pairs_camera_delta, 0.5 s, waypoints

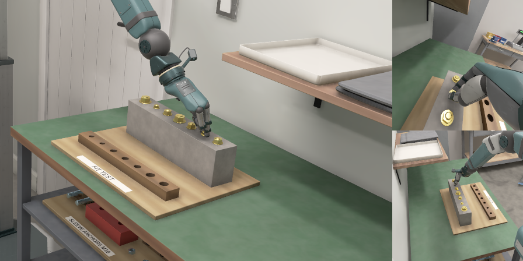R 19 0 1446, 24 82 51, 48 36 -80, 1, tips 18 35 124, 16 56 126, 7 45 63. Base. Camera 657, 11 -92 -37

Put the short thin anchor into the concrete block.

position x=+0 y=-6 z=-2 rotation rx=+0.5 ry=-0.3 rz=+0.8 grip=+6 thumb thumb_x=+0 thumb_y=-5 thumb_z=+0 index index_x=-1 index_y=+5 index_z=+0 middle middle_x=+0 middle_y=+0 middle_z=+0 | base forward=+0 left=+0 turn_left=+0.0
